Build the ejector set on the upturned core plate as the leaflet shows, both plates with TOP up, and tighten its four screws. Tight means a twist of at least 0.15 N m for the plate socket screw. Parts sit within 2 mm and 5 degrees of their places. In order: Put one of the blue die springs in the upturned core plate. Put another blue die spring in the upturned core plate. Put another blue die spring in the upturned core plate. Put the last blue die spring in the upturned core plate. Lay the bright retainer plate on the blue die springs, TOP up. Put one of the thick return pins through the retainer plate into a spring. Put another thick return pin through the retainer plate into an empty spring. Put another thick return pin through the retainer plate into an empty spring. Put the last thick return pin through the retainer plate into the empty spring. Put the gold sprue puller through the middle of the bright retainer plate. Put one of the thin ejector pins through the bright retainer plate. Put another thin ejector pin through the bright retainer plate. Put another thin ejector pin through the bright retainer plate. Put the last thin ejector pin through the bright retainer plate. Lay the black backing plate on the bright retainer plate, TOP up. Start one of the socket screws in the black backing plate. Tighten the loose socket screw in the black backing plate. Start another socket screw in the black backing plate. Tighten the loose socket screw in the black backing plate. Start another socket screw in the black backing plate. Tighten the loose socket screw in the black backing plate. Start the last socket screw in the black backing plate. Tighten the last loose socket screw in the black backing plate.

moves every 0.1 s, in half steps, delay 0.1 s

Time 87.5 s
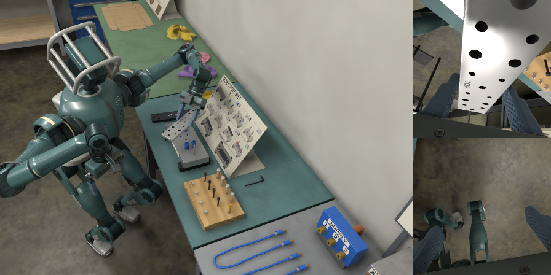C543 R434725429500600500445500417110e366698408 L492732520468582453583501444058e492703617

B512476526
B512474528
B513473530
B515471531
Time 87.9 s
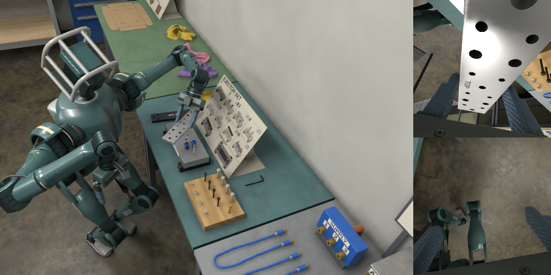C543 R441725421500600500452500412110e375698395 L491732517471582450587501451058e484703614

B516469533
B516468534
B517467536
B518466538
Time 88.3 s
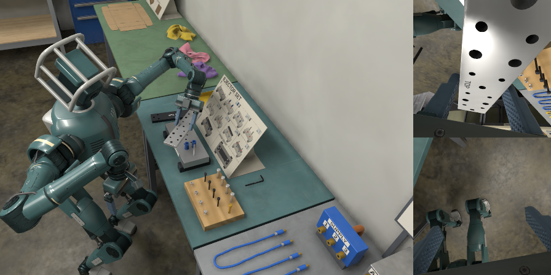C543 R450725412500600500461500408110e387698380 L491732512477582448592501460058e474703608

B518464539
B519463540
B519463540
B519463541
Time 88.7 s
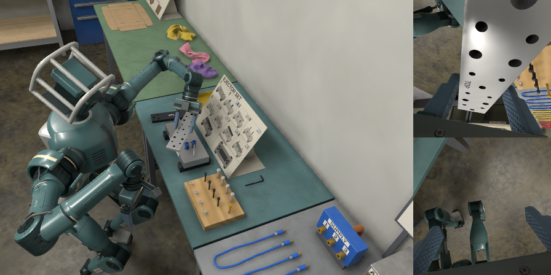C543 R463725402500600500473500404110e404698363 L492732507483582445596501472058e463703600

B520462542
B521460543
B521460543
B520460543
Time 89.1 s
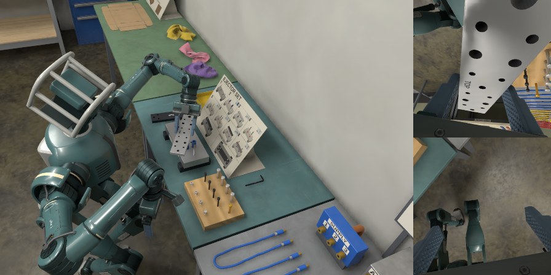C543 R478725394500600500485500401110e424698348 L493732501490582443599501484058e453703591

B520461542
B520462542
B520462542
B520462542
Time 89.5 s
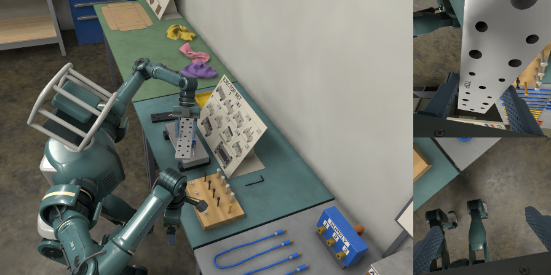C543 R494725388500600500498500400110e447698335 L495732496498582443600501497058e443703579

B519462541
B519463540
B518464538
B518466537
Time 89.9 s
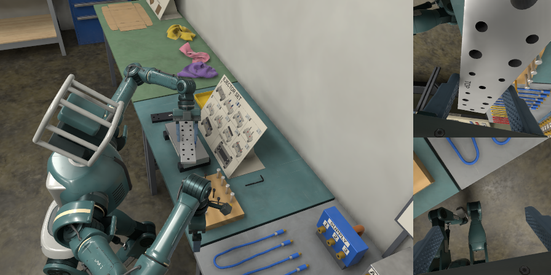C543 R510725384500600500510500401110e470698325 L497732491505582443600501509058e436703567

B517467537
B516467536
B515469533
B515471531
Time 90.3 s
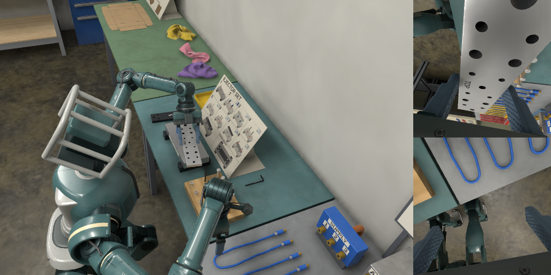C543 R524725382500600500521500402110e491698319 L499732487511582444598501520058e430703556

B514473530
B513474528
B512476526
B511478524
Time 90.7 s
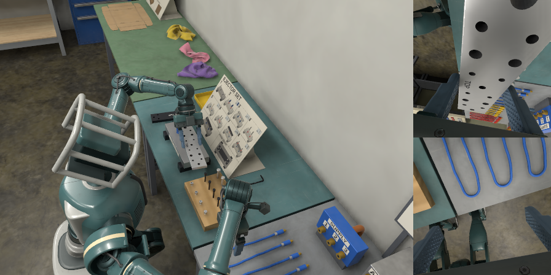C543 R536725381500600500530500405110e509698316 L502732484516582445596501529058e426703546

B510480522
B509482519
B508484516
B506486514
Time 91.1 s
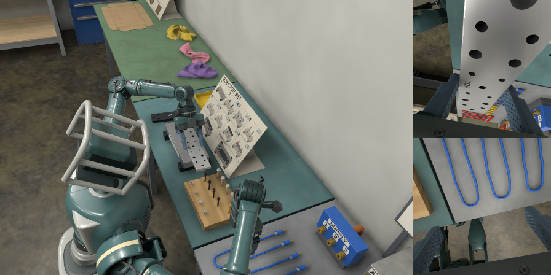C543 R544725382500600500536500407110e522698315 L504732482520582446594501535058e425703539

B505489512
B504491510
B503494507
B502496504
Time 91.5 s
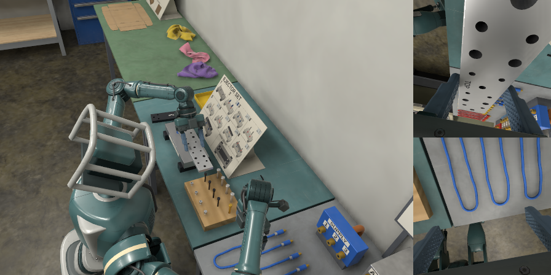C543 R548725382500600500539500408110e530698314 L505732481521582447592501538058e424703535

hold
hold
hold
L486500526
L470506553
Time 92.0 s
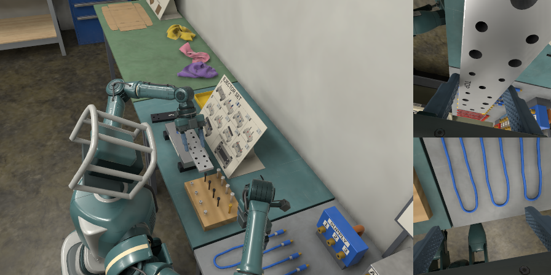C543 R549725382500600500540500408110e531698314 L505732481522582447592501538058e422704534

L457514578
L451516586
L450518592
L448518593
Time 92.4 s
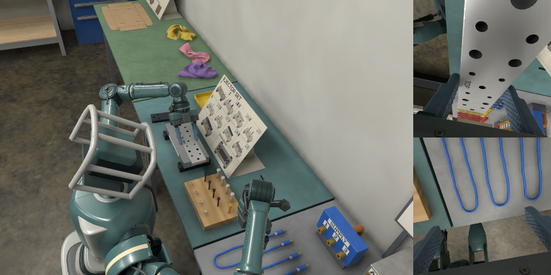C543 R549725382500600500540500408110e531698314 L497736496522582447592501538058e413711535

L448518593499502498500
L451516589
L459514577
L468508557
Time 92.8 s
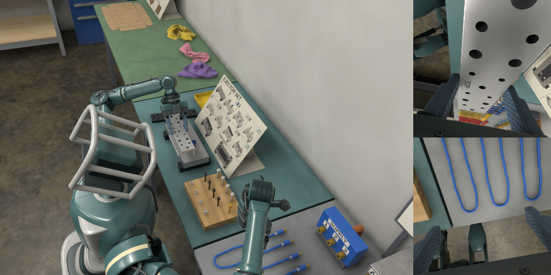C543 R549725382500600500540500408110e531698314 L486741516522581446593500538058e404719534

L482500531
hold
hold
hold
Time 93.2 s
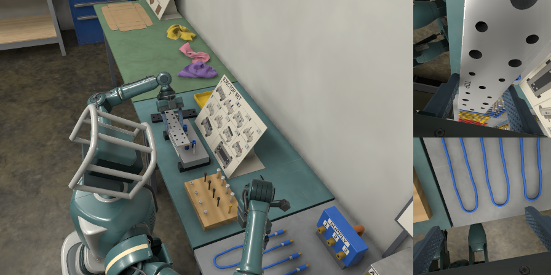C543 R549725382500600500540500408110e531698314 L482743524522582446593500538058e401721533

hold
hold
L499492498
hold
L499492498
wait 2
L517492508500500500500
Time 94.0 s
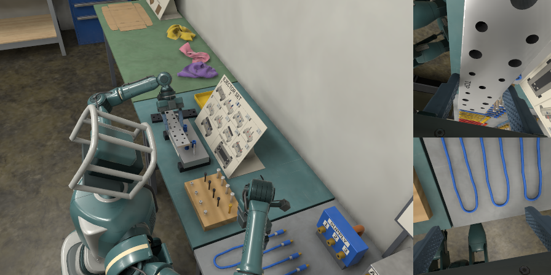C543 R549725382500600500540500408110e531698314 L482743523522582446593500538058e401721533

L537494517
L550496522e546466508
L552496521
L539500515
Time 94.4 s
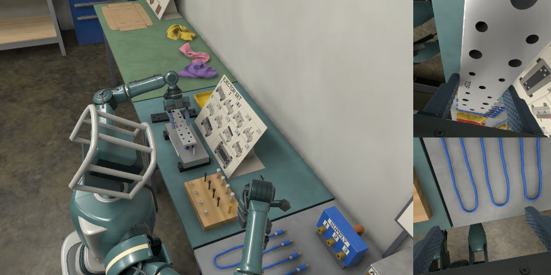C543 R549725382500600500540500408110e531698314 L490744527521582446593501537058e407717535

L520510509
L505506504
hold
L499492498500500500500
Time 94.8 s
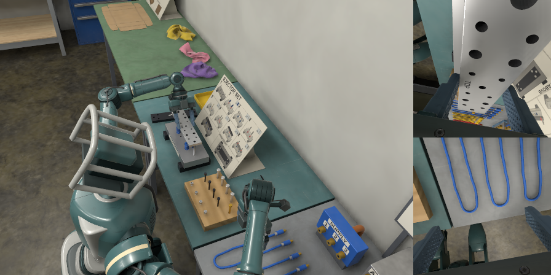C543 R549725382500600500540500408110e531698314 L494746529521582447593500538058e412715535

hold
hold
L500494500
L500496500
L500500500
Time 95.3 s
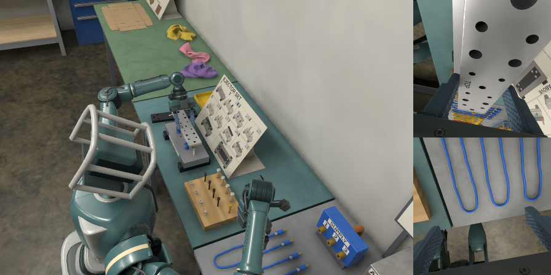C543 R549725382500600500540500408110e531698314 L494746529521582447593501538058e412714535

L498504501
L498506501
L497504499
L499500498
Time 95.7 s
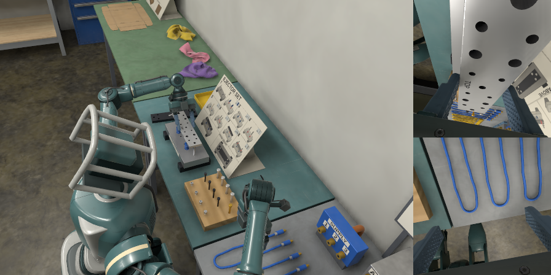C543 R549725382500600500540500408110e531698314 L494749529521582447593501538058e412715535

hold
hold
hold
L500502500
L500514500
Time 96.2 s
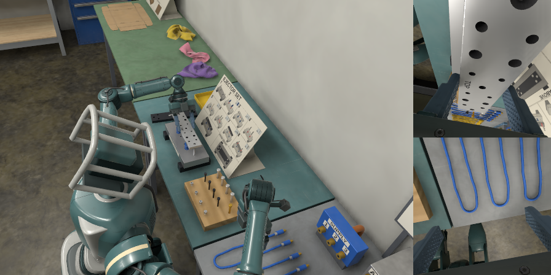C543 R549725382500600500540500408110e531698314 L494750529521582447593501538058e412715535

L498518501
L498514501
L499510498
L499506498
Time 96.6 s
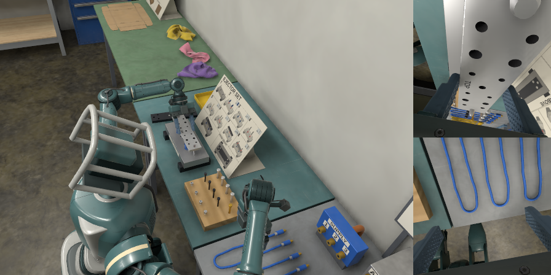C543 R549725382500600500540500408110e531698314 L494754529521582447593501538058e411717535

hold
hold
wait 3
L499498498500500500512
hold
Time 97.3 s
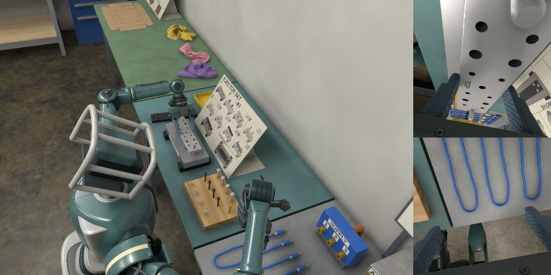C543 R549725382500600500540500408110e531698314 L494756529521582447593500538058e411717535

L500498500
hold
L500498500
L499476498
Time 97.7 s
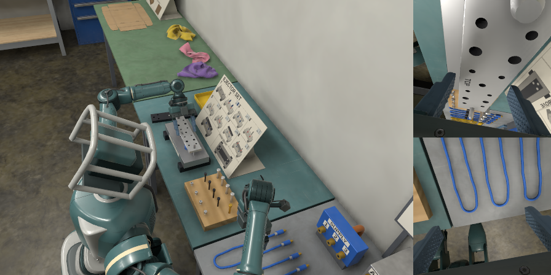C543 R549725382500600500540500408110e531698314 L494755529522582447593500538070e411717535

L501452497
L508440490501502502500
L513440480503506501460e523468499
L515460476507518503460e529466498
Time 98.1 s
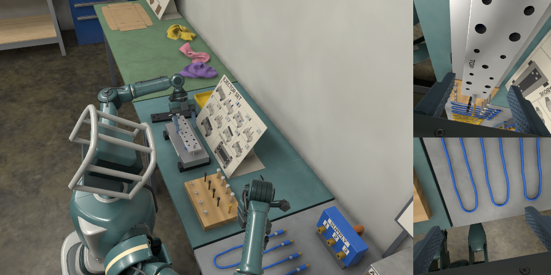C543 R549725382500600500540500408110e531698314 L495745527520582447593501536069e414713535

L513480475509528503464
L516496473512532504500
L518504469513534501500
L520508465513534501500
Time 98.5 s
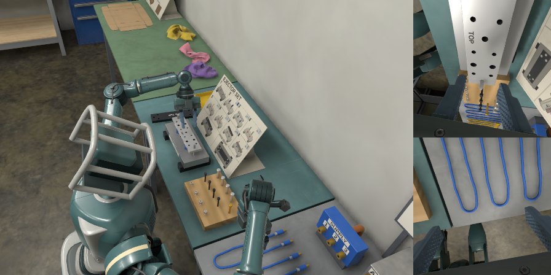C543 R549725382500600500540500408110e531698314 L498741522510586450598501520038e421708535

L522512464513532501500
L523512466512532500500
L523512466513532499500
L525512465513532499500
